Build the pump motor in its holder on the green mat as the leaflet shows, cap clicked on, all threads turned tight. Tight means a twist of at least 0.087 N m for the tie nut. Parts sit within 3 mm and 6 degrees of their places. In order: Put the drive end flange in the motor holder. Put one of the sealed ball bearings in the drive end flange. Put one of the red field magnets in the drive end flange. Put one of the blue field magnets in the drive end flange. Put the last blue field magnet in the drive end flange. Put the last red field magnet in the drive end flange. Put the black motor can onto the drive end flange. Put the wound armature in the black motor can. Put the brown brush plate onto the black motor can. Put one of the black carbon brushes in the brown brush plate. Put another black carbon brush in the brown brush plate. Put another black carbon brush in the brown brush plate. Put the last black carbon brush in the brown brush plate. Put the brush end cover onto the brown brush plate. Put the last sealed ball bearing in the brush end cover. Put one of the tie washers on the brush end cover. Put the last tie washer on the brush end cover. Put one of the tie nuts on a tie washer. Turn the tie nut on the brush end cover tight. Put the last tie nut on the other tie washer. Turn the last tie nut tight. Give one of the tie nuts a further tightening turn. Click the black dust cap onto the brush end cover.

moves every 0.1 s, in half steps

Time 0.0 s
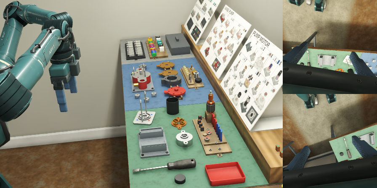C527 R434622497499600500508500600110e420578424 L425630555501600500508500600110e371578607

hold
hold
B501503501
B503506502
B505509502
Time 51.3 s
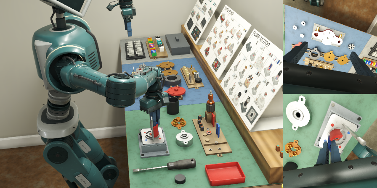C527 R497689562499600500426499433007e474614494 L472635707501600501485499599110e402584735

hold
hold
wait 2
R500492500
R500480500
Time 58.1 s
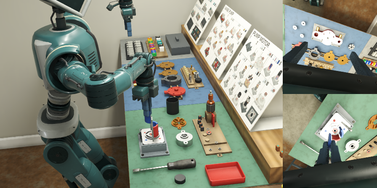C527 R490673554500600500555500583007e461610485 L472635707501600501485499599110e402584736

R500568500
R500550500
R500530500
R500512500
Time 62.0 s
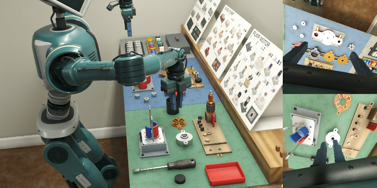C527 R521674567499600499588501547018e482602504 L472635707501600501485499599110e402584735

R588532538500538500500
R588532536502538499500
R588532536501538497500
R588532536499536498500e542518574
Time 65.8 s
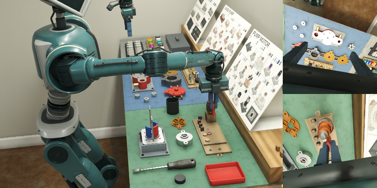C527 R558683584499600500600501508008e501612538 L472635707501600501485499599110e402584736

R495416498500494500500
R488434496500488500500
R471458491498474501500
R455474487498458501500
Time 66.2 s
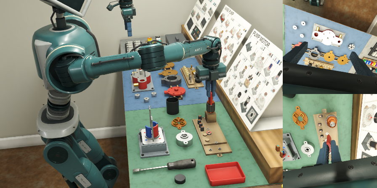C527 R554671582500600499598501522008e499605534 L472635707501600501485500599110e402584736

R435488479500440500500
R421490475500428500500e468480429
R411490473500420500500
R409490473500416500500
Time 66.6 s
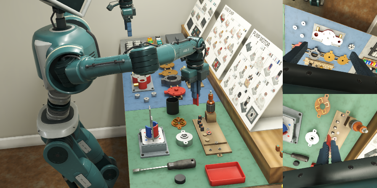C527 R537668577501600500573500568008e493601520 L472635707501600501485500599110e402584735

R409492473499414503500
R411492473499414503500
R409490473501416502500e458498443
R409492471500416500500
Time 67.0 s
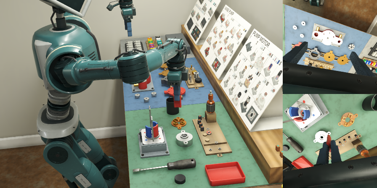C527 R518666572501600500520500598008e484602507 L473635707501600501485500599110e402584735

R409492471498416501500
R409492473499416503500
R414492474499418503500
R418496474499424503500e458510460
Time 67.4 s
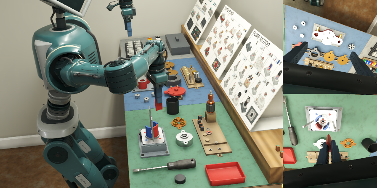C527 R500665566500600500461500592008e475604496 L472635707501600501485500599110e402584735

R433506480501438502500e464506471
R450518484501454502500e473510478
R469542490498470501500e489518487
R483562495498484501500
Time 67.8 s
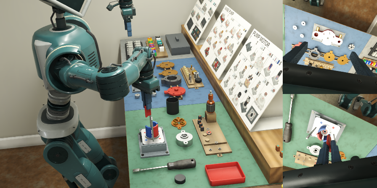C527 R490670563500600500435500576008e469606491 L472635707501600501485500599110e402584735

R493574498
R498570501500498500500
R500554500
R500534500
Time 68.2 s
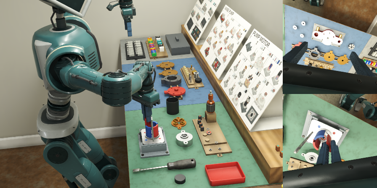C527 R489683563500600500434500575008e471611492 L472635707501600501485499599110e402584735

R500516500
hold
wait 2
R502502499500498500500
R499506498501496502500
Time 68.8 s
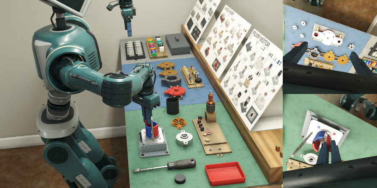C527 R490685563500600500433500574008e471612492 L472635707501600501485499599110e402584735

R499510498501496502500
R499512498
R500512500
R500510500
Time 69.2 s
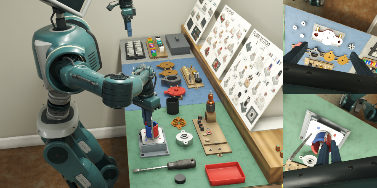C527 R489687563499600500432499573008e472613492 L472635707501600501485499599110e402584735

hold
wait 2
R500500500
R501496502
R501498502
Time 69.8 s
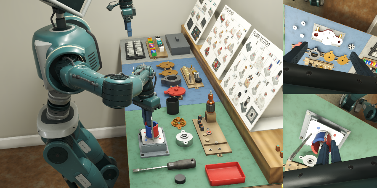C527 R489687563499600500432499573008e472613492 L472635707501600501485499599110e402584735

R500502500
R500506500
R500504500
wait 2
R500500500
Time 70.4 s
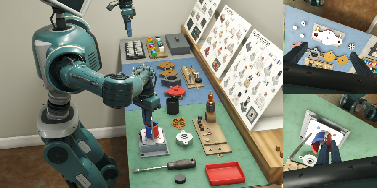C527 R489687563499600500432499573008e472613492 L472635707501600501485499599110e402584735

R499496498
R499498498
R500502500
R500506500
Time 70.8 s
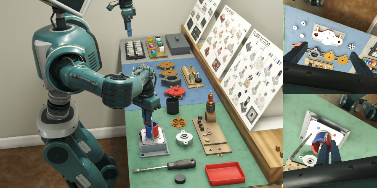C527 R489687563499600500432499573008e471613492 L472635707501600501485499599110e402584735

R500506500
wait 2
R501500502
R501496502
R501498502
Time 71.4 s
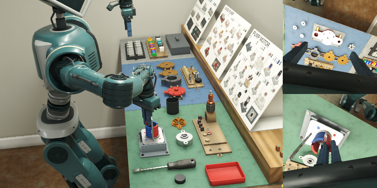C527 R490687563499600500432499573008e472613492 L472635707501600501485499599110e402584735

R500502500
R500506500
hold
R500504500
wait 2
R500500500
R499496498
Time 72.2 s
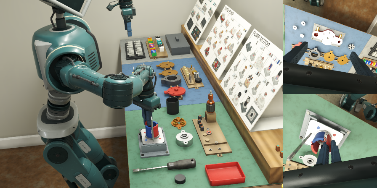C527 R490687563499600500432499573008e472613492 L472635707501600501485499599110e402584735

R499498498
R498502501
R498506501
R500506500
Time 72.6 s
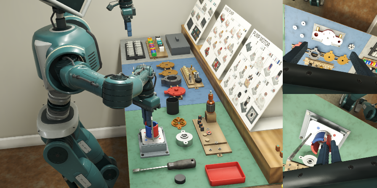C527 R489687563499600500432499573008e472614492 L472635707501600501485500599110e402584735

hold
hold
R502500499
R501496497
R501498497
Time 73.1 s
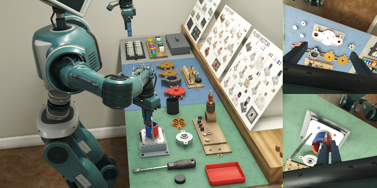C527 R490687562499600500432499573008e471614492 L473635707501600501485499599110e402584735

R500502500
R500506500
hold
R500504500
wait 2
R500500500
R498496501e500492500
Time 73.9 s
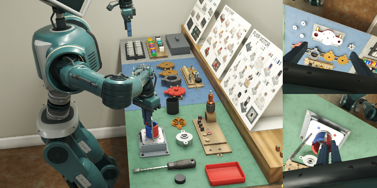C527 R490687562499600500432499574008e471614492 L472635707501600501485499599110e402584735

R498498501
R498502501
R500506500
hold
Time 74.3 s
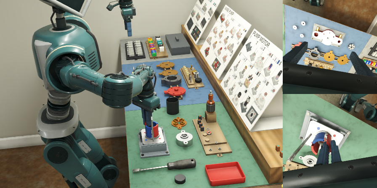C527 R489687563499600500432499573008e472613492 L472635707501600501485499599110e402584735

hold
R503498501
R503496501
R503498501
R503504501
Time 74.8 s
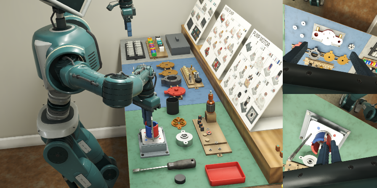C527 R490687563499600500432499573008e472613492 L472635707501600501485499599110e402584735

hold
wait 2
R500498500
R500492500
R500486500
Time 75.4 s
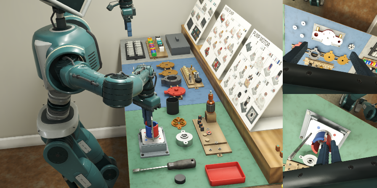C527 R490687563499600500432499573008e472613492 L473635707501600501485499599110e402584735

R500486500
R500490500
hold
hold
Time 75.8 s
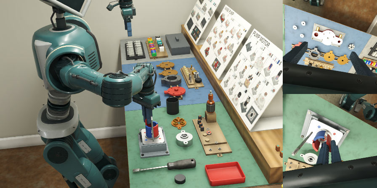C527 R490684563499600500432499573008e471612492 L472635707501600501485499599110e402584735

hold
R499504498
R497506499
R497510499
R500514500
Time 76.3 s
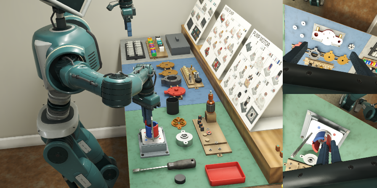C527 R489686563499600500432499573008e471613492 L472635707501600501485499599110e402584735

R500514500
R500510500
R500506500
hold
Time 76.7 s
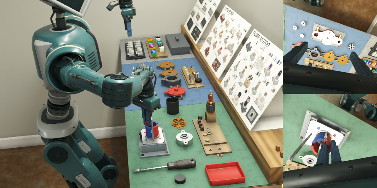C527 R489687563499600500432499573008e472613492 L472635707501600501485499599110e402584735

hold
R500500500
R501496502
R501498502
R500504500
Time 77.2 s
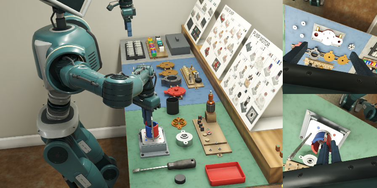C527 R490687563499600500432499573008e472613492 L472635707501600501485500599110e402584735

hold
R500506500
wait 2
R501500497
R501496497
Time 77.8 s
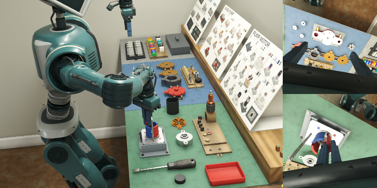C527 R490687563499600500432499573008e472613492 L472635707501600501485499599110e402584735

R499498498
R498502501
R500506500
R500506500
hold
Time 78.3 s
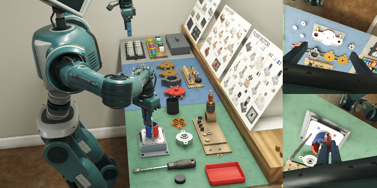C527 R489687563499600500432499573008e471613492 L472635707501600501485499599110e402584735

hold
R503500501
R503496501
R503498501
R500504500
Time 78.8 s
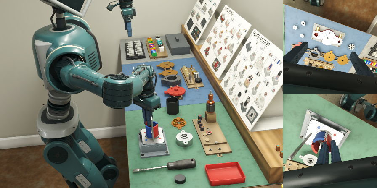C527 R490687563499600500432499573008e472613492 L472635707501600501485499599110e402584735

R500506500
R500506500
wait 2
R500500500
R498498501
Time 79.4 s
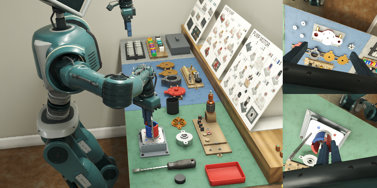C527 R490687563499600500432499573008e472614492 L472635707501600501485499599110e402584735

R498500501
R498504501
R500506500
hold
